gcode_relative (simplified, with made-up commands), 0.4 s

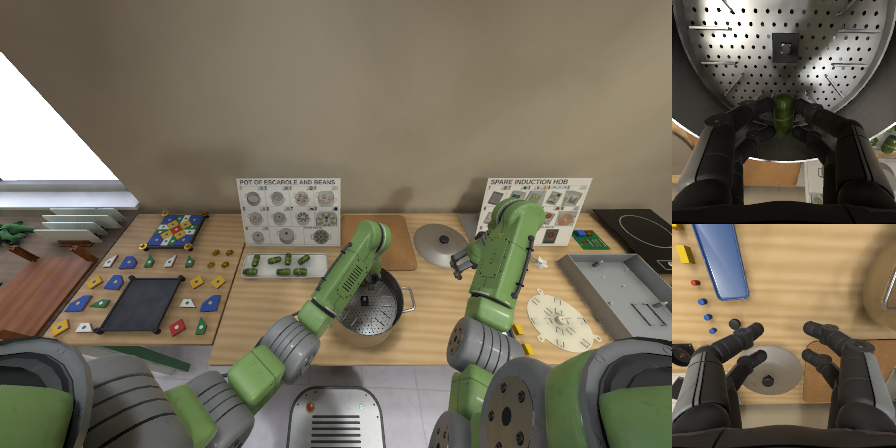R 455 -412 202, 0 0 -100, 0 100 0, 43, tips 18 -30 146, 18 30 146, -18 30 146, -18 -30 146. L 473 -92 126, 7 0 -100, -3 100 0, 20, tips 18 18 146, 18 -18 146, -18 -17 145, -18 18 145. Base. Head 0 49. Camera 111 -2 831, 65 0 -76, 0 -100 0

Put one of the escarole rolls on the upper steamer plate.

T1 G91 G1 X0.0 Y0.0 Z0.0 A0.0 B0.0 C0.0 S43.6
T2 G91 G1 X1.2 Y-0.4 Z-11.8 A0.0 B0.0 C0.2 S5.3
T2 M100 (thumb) 0.0 1.3 0.9
T2 M100 (index) 0.0 -1.7 0.3
